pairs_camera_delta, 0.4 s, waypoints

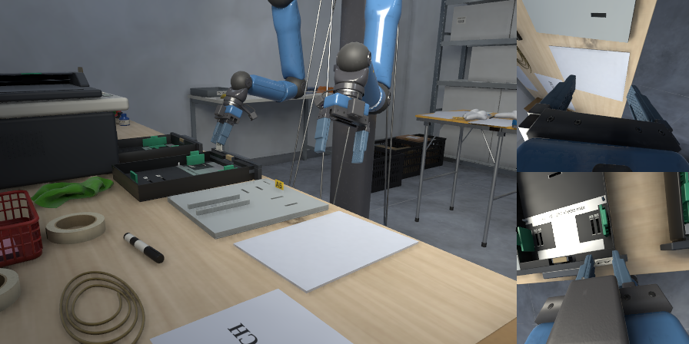R -138 -109 1389, -35 93 -11, -56 -11 82, 35. L 181 -43 897, -17 97 -14, 88 22 42, 94. Base. Camera 349, -1 -96 -27

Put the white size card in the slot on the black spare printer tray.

R: position x=-2 y=+4 z=+3 rotation rx=+5.3 ry=+1.0 rz=-2.0 grip=-10 | L: position x=+0 y=+0 z=+0 | base forward=+0 left=+0 turn_left=+0.0
